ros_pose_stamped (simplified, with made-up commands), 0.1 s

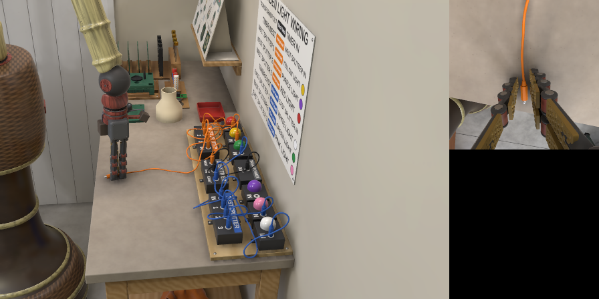R 373 -426 21, -4 -2 -100, 11 -99 1, 17. Base. Camera 215 -1670 831, 31 80 -51, 94 -34 5
pose: {position: {x: 0.3733, y: -0.4259, z: 0.0205}, orientation: {x: 0.998, y: 0.052, z: -0.023, w: 0.007}}
gripper: {position: 0.0167}
base: {forward: 0.0000, left: 0.0000, turn_left: 0.000}

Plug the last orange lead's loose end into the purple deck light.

pose: {position: {x: 0.3734, y: -0.4253, z: 0.0189}, orientation: {x: 0.998, y: 0.053, z: -0.025, w: 0.005}}
gripper: {position: 0.0067}
